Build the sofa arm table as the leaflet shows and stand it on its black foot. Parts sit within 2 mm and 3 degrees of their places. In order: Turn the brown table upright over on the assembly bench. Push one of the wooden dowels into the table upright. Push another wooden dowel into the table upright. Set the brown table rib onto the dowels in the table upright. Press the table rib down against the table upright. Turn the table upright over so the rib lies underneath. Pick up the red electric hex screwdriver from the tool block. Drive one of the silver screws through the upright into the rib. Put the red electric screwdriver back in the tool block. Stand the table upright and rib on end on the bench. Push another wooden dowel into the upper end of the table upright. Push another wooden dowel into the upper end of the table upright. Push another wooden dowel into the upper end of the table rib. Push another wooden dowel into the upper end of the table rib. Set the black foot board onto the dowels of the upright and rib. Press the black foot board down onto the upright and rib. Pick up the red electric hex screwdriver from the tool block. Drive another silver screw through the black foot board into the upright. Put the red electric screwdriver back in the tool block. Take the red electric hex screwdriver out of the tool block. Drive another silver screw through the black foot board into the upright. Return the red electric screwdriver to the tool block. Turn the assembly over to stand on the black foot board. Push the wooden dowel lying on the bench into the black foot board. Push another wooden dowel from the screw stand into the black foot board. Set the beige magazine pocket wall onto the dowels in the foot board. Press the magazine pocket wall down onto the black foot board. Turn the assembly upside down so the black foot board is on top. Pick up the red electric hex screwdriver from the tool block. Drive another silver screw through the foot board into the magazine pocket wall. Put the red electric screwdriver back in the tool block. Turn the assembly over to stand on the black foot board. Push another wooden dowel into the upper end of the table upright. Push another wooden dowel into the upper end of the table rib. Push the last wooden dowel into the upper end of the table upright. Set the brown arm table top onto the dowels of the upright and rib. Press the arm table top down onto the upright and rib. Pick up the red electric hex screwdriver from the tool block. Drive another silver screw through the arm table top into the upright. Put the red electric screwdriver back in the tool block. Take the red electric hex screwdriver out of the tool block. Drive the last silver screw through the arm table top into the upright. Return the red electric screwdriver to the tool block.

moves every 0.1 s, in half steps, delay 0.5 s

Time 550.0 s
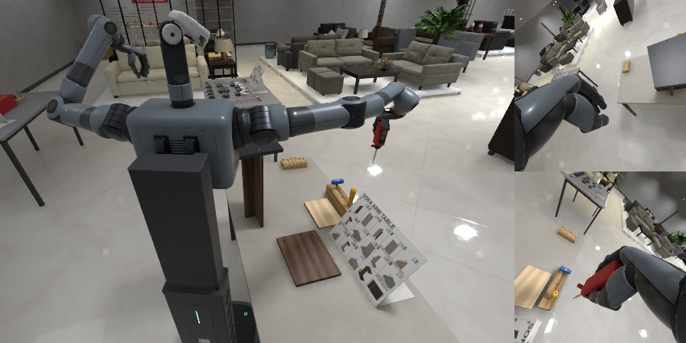C533 R642631526500600499497501600035t517522623i526573625m506574625r486567622e574573454 L374563554500600500435500424010t517467624i525440624m506440624r486439621e326579478

B499500439
B500500449
R496494502 B500500461
B500500474
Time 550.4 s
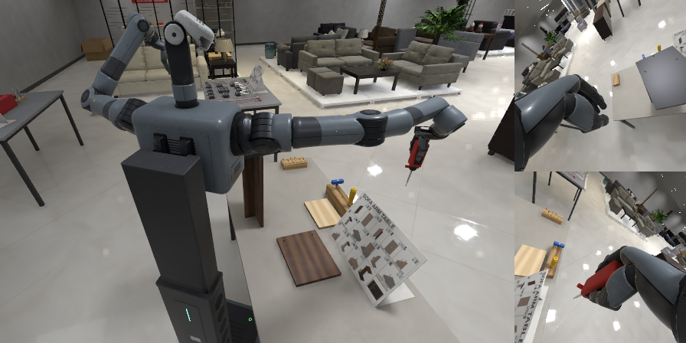C533 R662631474500600500523500597035t517522623i526573625m506574625r486567622e578573417 L410563567500600500418500443010t517467624i525440624m506440624r486439621e346579509

R496494506 L492502504 B500500488
R496494508498498498500 L490502504 B497500502
B488500516
B478499530
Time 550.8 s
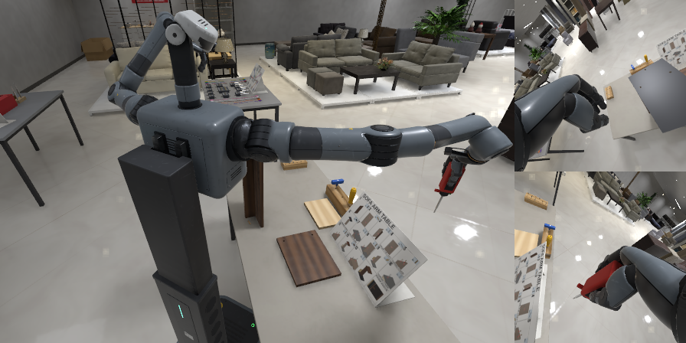C533 R667631438499600500539500592035t517522623i526573625m506574625r486567622e575573396 L434563571500600500410500457010t517467624i525440624m506440624r486439621e362579524

R490492494 L488496490 B467499543
R488488492 B459498552
L486494486 B451497561
R494492494 B447497568
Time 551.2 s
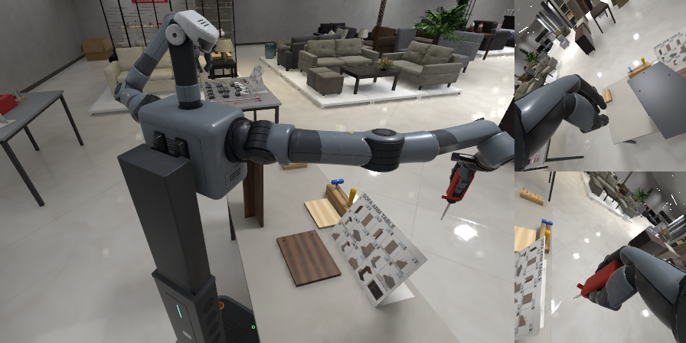C533 R667631435500600500539500592035t517522623i526573625m506574625r486567622e574573393 L435564571500600500409500458010t517467624i525440624m506440624r486439621e363579525

L497498496 B444497570
R502500500 B444497570
B447497569
B451497564
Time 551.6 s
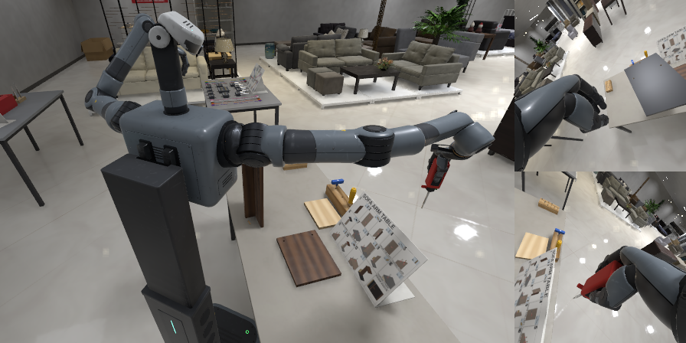C533 R653630456500600500523500597035t516522623i526573625m506574625r486567622e569573399 L401563550500600500417500444010t517467624i525440624m506440624r486439621e338579492

B458498554
B465498543
R504500502 L504502506 B475499530
B487499515
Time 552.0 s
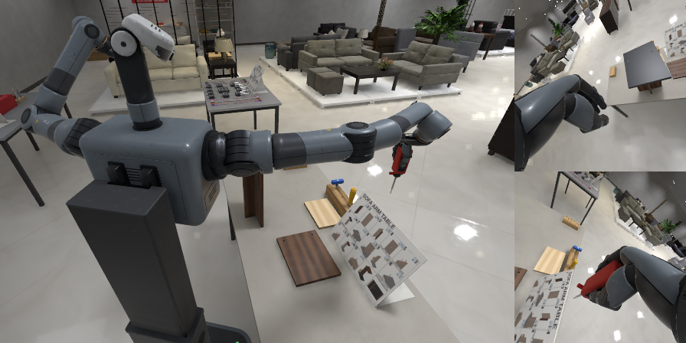C533 R634630475500600500504500600035t517522623i526573625m506574625r486567622e563573403 L368563519501600500429500429010t517467624i525440624m506440624r486439621e320579456

R507502504 L507504513
B505500501
B510500503
B515500507
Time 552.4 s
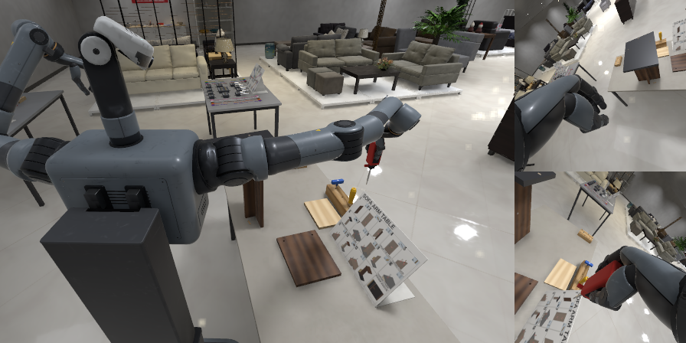C533 R614630488501600500488500599035t517522623i526573625m506574625r486567622e556573406 L345563489501600500442501419010t517467624i525440624m506440624r486439621e308579417

B520500510
B526500511
B530500512
B535500512
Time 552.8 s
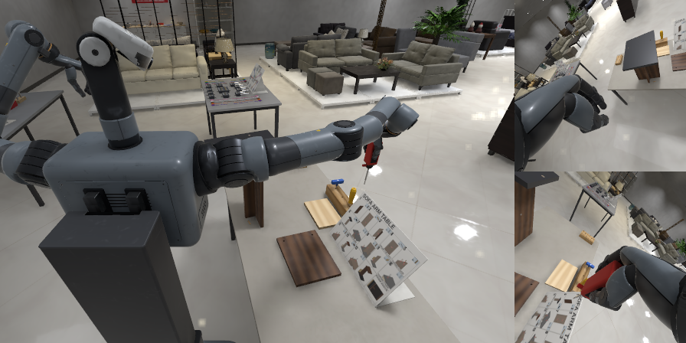C533 R615630489500600500487500599035t516522623i526573625m506574625r486567622e555573406 L346563488500600500443500418010t517467624i525440624m506440624r486439621e307579411

B540500513
B544501514
B547501515
B551501515
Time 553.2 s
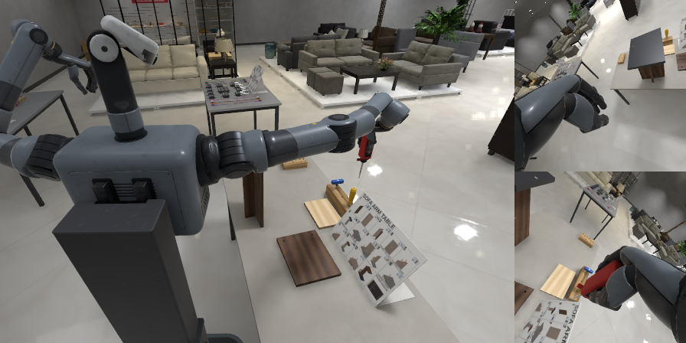C533 R611630502500600500485500599035t516522623i526573625m506574625r486567622e555573417 L343563496500600500444500417010t517467624i525440624m506440624r486439621e306579418

L496500500 B555501515
B559501517
B561501517
Rt508546479r500498499 B564501517
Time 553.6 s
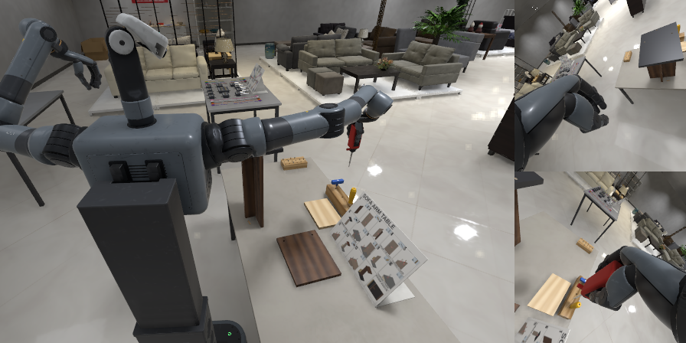C533 R605631532500600500481500598035t517522623i526573625m506574625r486567622e551573445 L337563513500600500448500415010t517467624i525440624m506440624r486439621e303579434

B566501518
B568501518
Rr500495498 B568501518
B570502519
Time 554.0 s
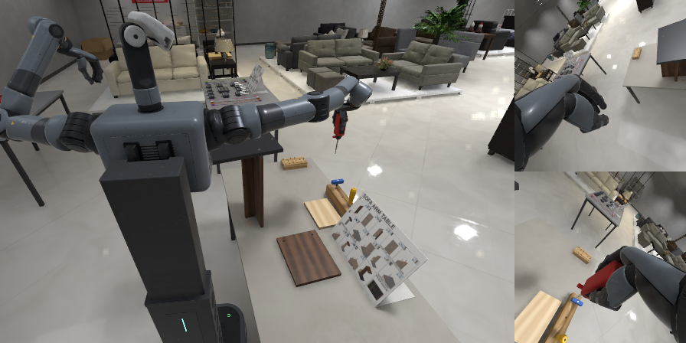C533 R597630561500600500477500597035t516522623i526573625m506574625r486567622e548573468 L330563531500600500452500412010t517467624i525440624m506440624r486439621e300579448

R497496500 L497500498 B570502520
B571502519
R498498499 B570501517
B570501517
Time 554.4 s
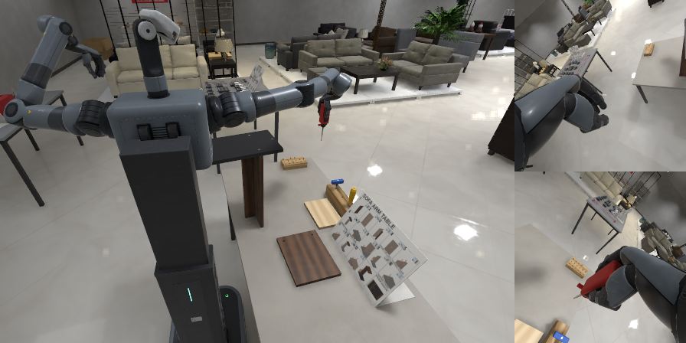C533 R585631599500600500471500596035t518522623i526573625m506574625r486566621e541573503 L320563555500600500456500410010t517467624i525440624m506440624r486439621e295579470

B569501518
B567501519
Rt505546479r500495499 B565501518
B564501517
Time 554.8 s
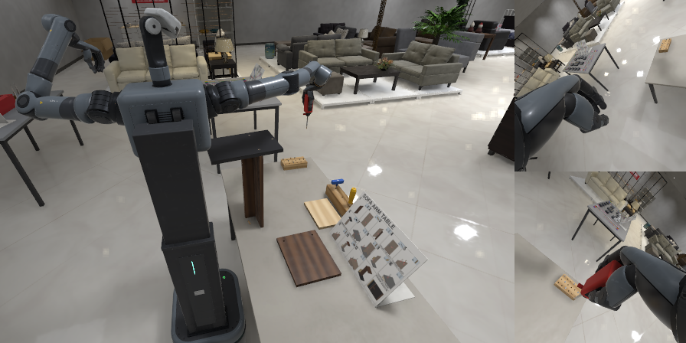C533 R569631640500600500465500594035t518522623i526573625m506574625r486565620e532573541 L307563579500600500462500407010t517467624i525440624m506440624r486439621e288579493

L497500497 B561501516
Rr500498499 B557501515
B555501515
B552501514
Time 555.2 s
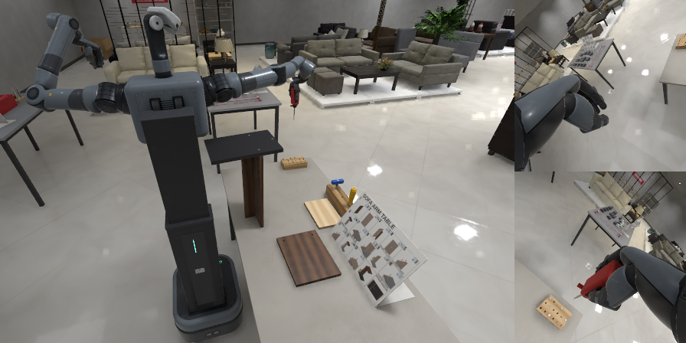C533 R553631677500600500460500592035t518522623i526573625m506574625r486565620e521573577 L295563602500600500467500406010t517467624i525440624m506440624r486439621e280579515

Rr500495499 B547501512
B542501510
B538501509
Rr500497499 B534501508
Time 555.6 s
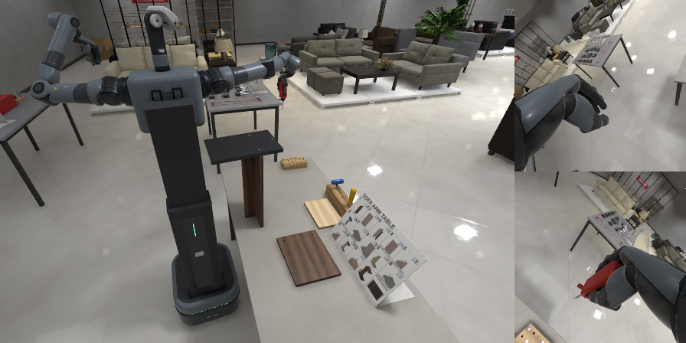C533 R534631713500600500455500589035t517522623i526573625m506574625r486565621e506573615 L281563624500600500473500404010t517467624i525440624m506440624r486439621e269579538

Rr500498499 B529501507
B524500505
Rr500496499 B519500503
B513500503
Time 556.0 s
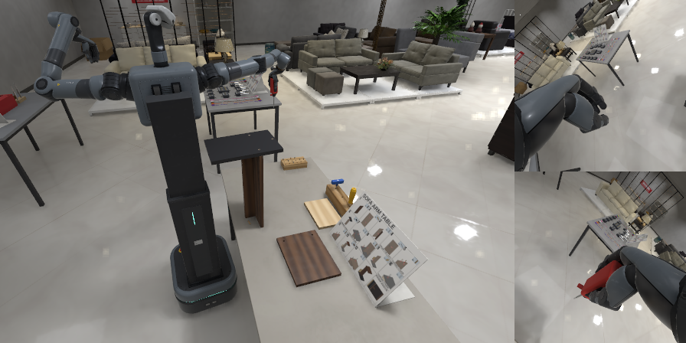C533 R521631736501600500452501588035t517522623i526573625m506574625r486565621e496573637 L271563638500600500476500403010t517467624i525440624m506440624r486439621e263579551

B508500503
hold
B501500495
B500500484
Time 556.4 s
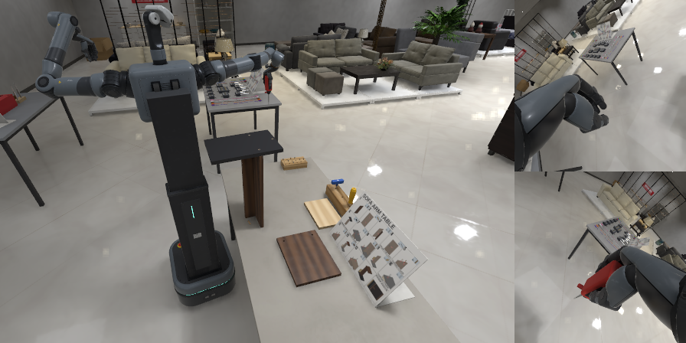C533 R514631747501600500451501587035t517522623i526573625m506574625r486566621e491573647 L265563645501600500478500402010t517467624i525440624m506440624r486439621e259579558

B500500471
R504498499 L503500503 B499500458
R507500499 B500500449
R507500496501502501500 L506498500 B500500440
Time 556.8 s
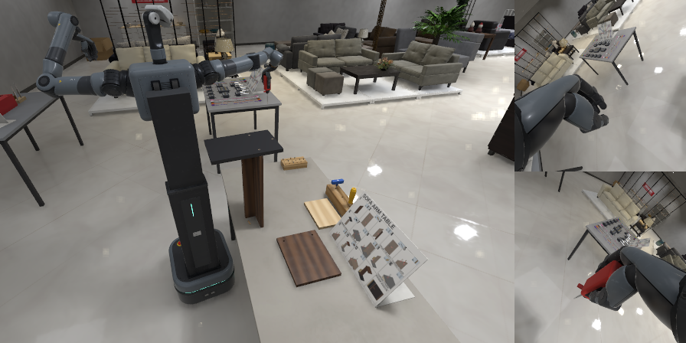C533 R512631750500600500450500587035t517522623i526573625m506574625r486565621e489573651 L264563647500600500478500402010t517467624i525440624m506440624r486439621e258579561

R503498497 L504498498 B500500434
R501494496 B500500428
B500500425
B500500422
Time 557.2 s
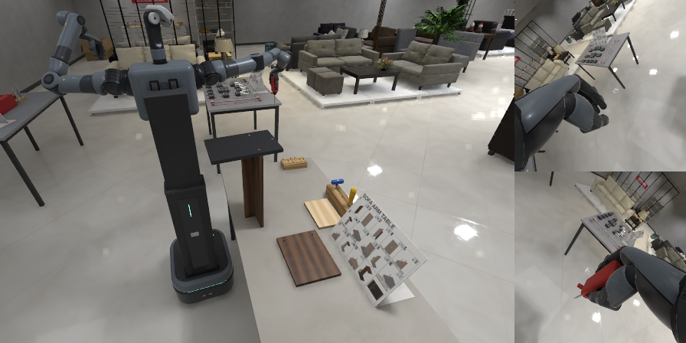C533 R533630734501600500461501592035t517522623i526573625m506574625r486565621e499573639 L274563661501600500467500406010t517467624i525440624m506440624r486439621e258579577

B500500423
B500500425
B500500430
B500500436
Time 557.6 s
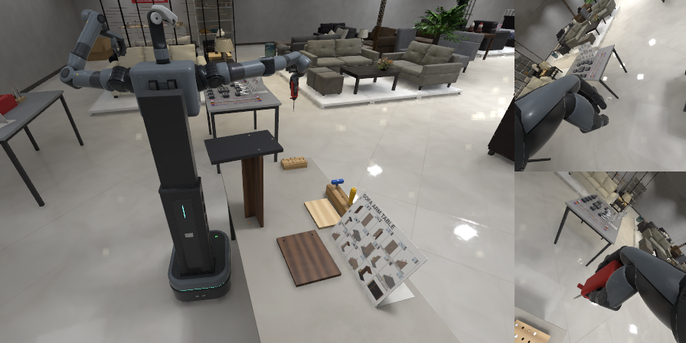C533 R562631705500600500479500598035t517522623i526573625m506574625r486565621e509573620 L295563681500600500450500413010t517467624i525440624m506440624r486439621e261579597

Rr500497499 B500500443
R496494501 L494500498 B500500453
R495496503 B500500463
B500500474
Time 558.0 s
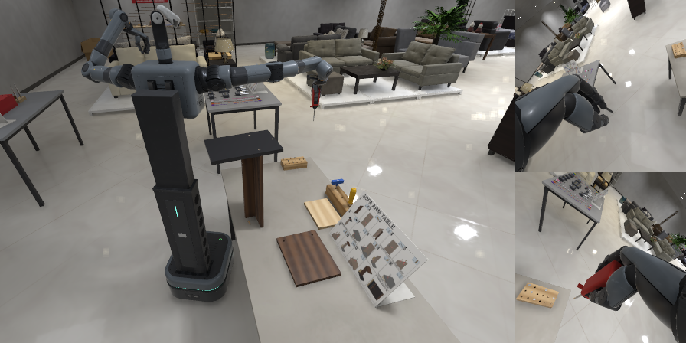C533 R592631656500600500505500600035t517522623i526573625m506574625r486565621e520573584 L327563701500600500430500429010t517467624i525440624m506440624r486439621e276579632

R495496503498500500500 L494502501 B500500486
R495494505
L494500499
hold
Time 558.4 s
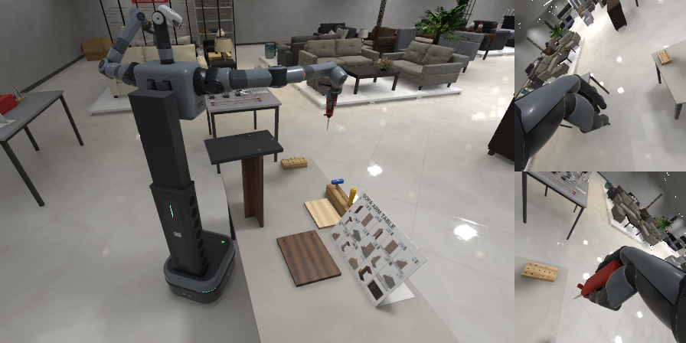C533 R603631624500600500520500598035t517522623i526573625m506574625r486565621e521573564 L348563709500600500420500440010t517467624i525440624m506440624r486439621e287579648

hold
R500498498
hold
hold
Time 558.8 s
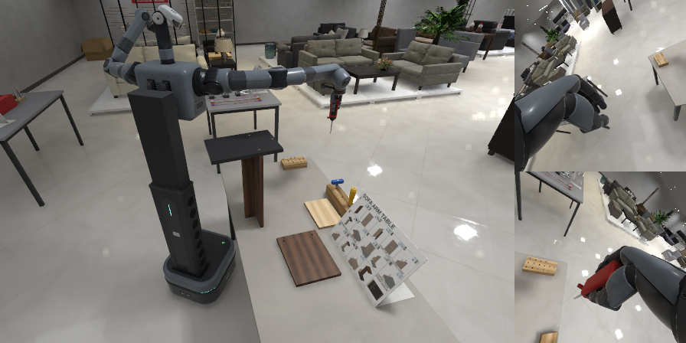C533 R605631619500600500522500597035t517522623i526573625m506574625r486565621e521573561 L352563710500600500418500442010t517467624i525440624m506440624r486439621e289579651

hold
L496500501
hold
L498500498 E506503
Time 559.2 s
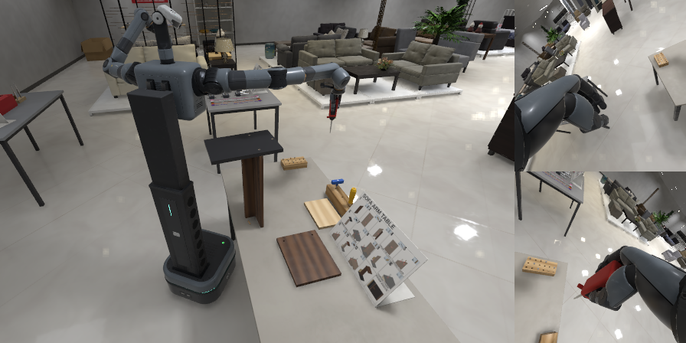C533 R604631620500600500522500598035t517522623i526573625m506574625r486565621e521573561 L351563710500600500418500442010t517467624i525440624m506440624r486439621e289579650

E523511
E543520
L498500500 E549523
E536517
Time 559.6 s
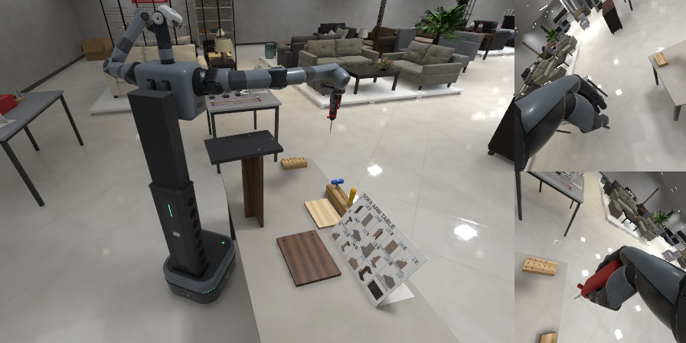C533 R604631620500600500522500598035t517522623i526573625m506574625r486565621e521573561 L351563710500600500418500442010t517467624i525440624m506440624r486439621e289579650

hold
hold
hold
hold
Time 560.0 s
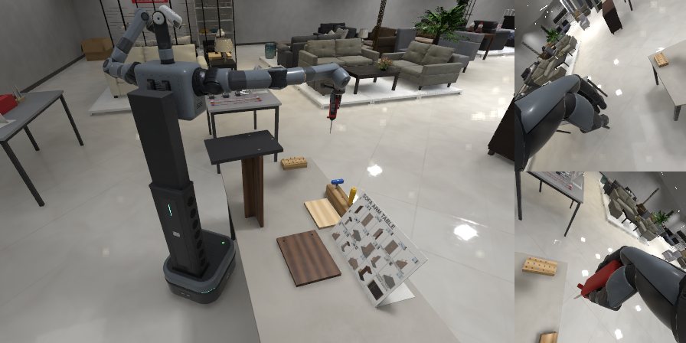C533 R604631620500600500522500598035t517522623i526573625m506574625r486565621e521573561 L351563709500600500418500442010t517467624i525440624m506440624r486439621e289579650

hold
hold
R479526522500504500500
R458558546498506499500
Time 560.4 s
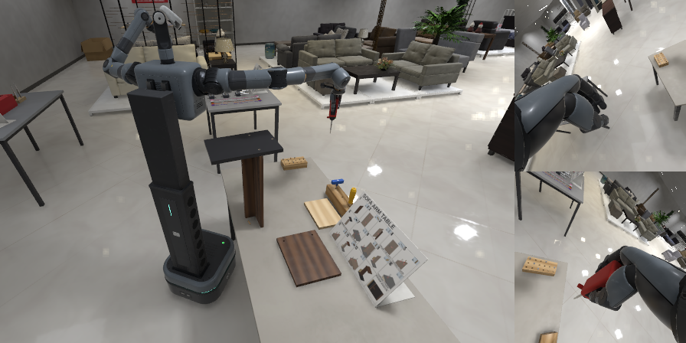C533 R604631620500600500522500598035t517522623i526573625m506574625r486565621e521573561 L351563710500600500418500442010t517467624i525440624m506440624r486439621e289579650

R447574553497506501500
R449572554499506502500
R450570554499508502500
R449572554497508501500
R449572554500506500500
R450570554500506500500
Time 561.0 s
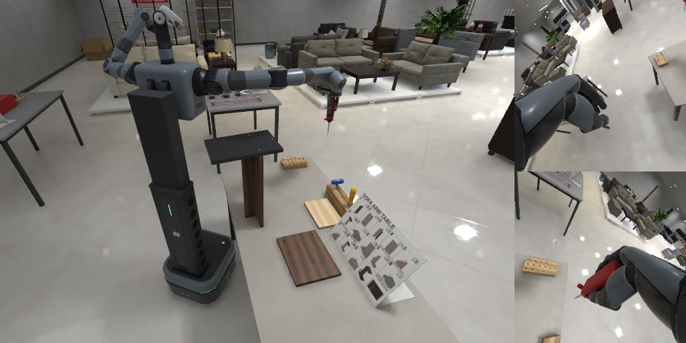C533 R600637624500600499525501597035t517522623i526573625m506574625r486565621e521573559 L351563709500600500418500442010t517467624i525440624m506440624r486439621e289579651

R449570554498506499500
R449570552498506499500e500528528
R450570554500508500500e498530533
R450570554499508502500e495536537
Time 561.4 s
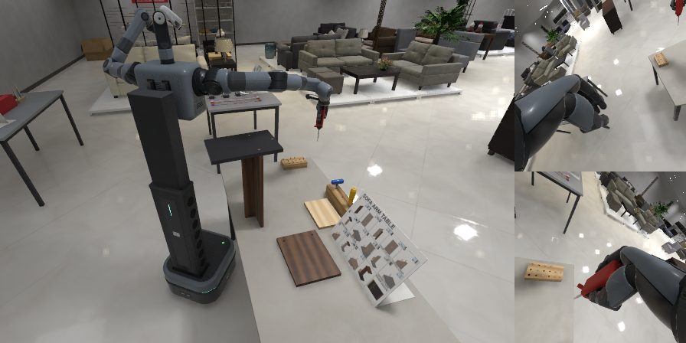C533 R587656637498600497530503595035t517522623i526573625m506574625r486565621e521578559 L351563710500600500418500442010t517467624i525440624m506440624r486439621e289579650

R449572552499506502500
R451572552500506500500
R451572552498508499500
R454568549498508499500
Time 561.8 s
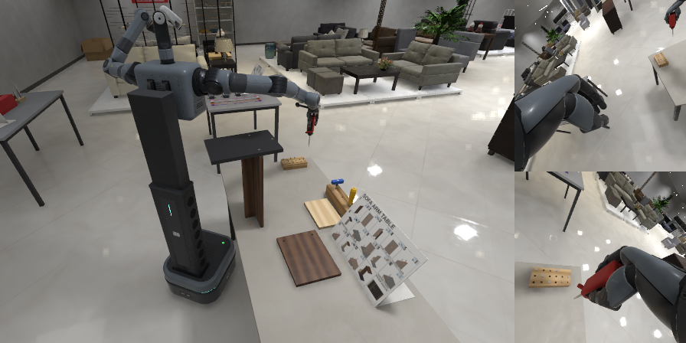C533 R578670647498600496534504594035t517522623i526573625m506574625r486565621e521583563 L351563710500600500418500442010t517467624i525440624m506440624r486439621e289579650

R463566538
R477558523500504500500
R490534509
R497510501501500498500
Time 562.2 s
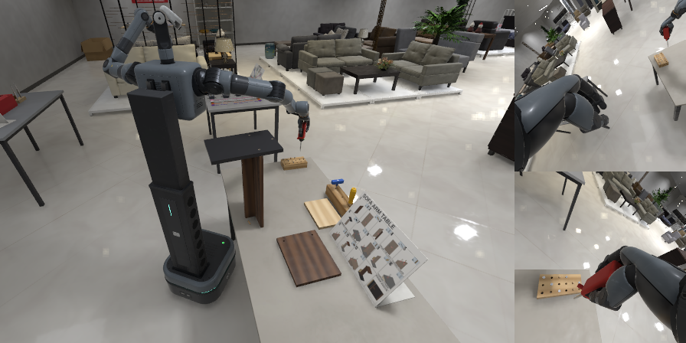C533 R567687659496600496539506592035t517522623i526573625m506574625r486565621e519593572 L351563710500600500418500442010t517467624i525440624m506440624r486439621e289579650

R501498496
hold
hold
hold
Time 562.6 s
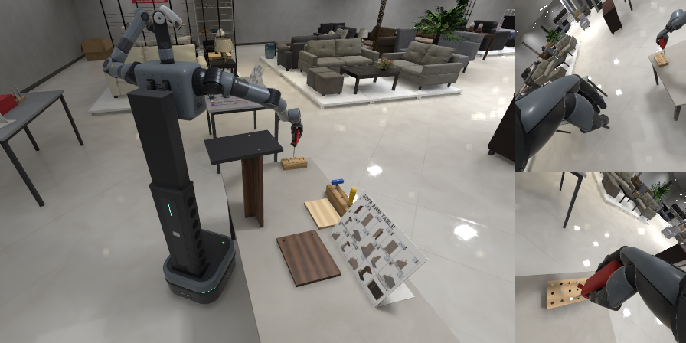C533 R558702668495600495544507590035t517522623i526573625m506574625r486565621e514605582 L351563710500600500418500442010t517467624i525440624m506440624r486439621e289579650

R499496502
R499496502
hold
hold
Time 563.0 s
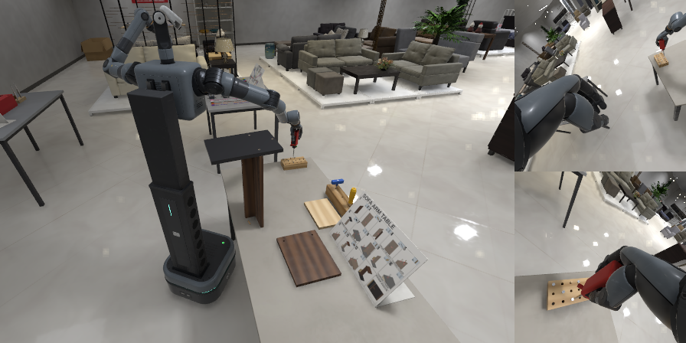C533 R558703668496600495543506590035t517522623i526573625m506574625r486565621e514605582 L351563709500600500418500442010t517467624i525440624m506440624r486439621e289579650

R501508492504500499500
R501520485509500499500
R500520487507500498500
R499512496
